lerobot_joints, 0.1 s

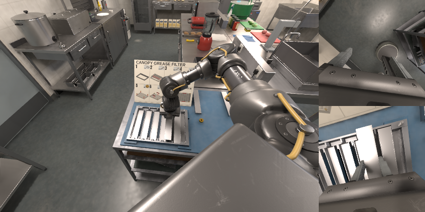R joints 85 46 -116 113 -70 -31 18, 469 -368 74, 22 -20 -95, -66 -75 1, 39. L joints -28 125 23 116 -67 22 136, 418 477 325, 0 0 -100, 0 -100 0, 110. Torso joints 906. Base. Head -35 48. Camera 116 -43 701, 55 -39 -74, -57 -82 0
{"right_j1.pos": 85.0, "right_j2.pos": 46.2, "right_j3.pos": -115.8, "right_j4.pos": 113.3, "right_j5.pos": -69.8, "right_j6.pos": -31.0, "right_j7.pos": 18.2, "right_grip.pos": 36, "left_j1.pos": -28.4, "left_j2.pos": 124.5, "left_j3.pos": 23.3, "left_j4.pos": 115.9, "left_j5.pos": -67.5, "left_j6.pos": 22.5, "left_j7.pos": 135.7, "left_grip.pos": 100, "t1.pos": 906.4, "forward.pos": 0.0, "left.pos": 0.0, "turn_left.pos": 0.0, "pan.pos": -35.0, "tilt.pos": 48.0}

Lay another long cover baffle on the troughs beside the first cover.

{"right_j1.pos": 84.8, "right_j2.pos": 46.0, "right_j3.pos": -115.9, "right_j4.pos": 113.0, "right_j5.pos": -69.3, "right_j6.pos": -31.0, "right_j7.pos": 17.9, "right_grip.pos": 0, "left_j1.pos": -28.3, "left_j2.pos": 124.5, "left_j3.pos": 23.2, "left_j4.pos": 115.8, "left_j5.pos": -67.6, "left_j6.pos": 22.6, "left_j7.pos": 135.5, "left_grip.pos": 100, "t1.pos": 905.4, "forward.pos": 0.0, "left.pos": 0.0, "turn_left.pos": 0.0, "pan.pos": -35.0, "tilt.pos": 48.0}
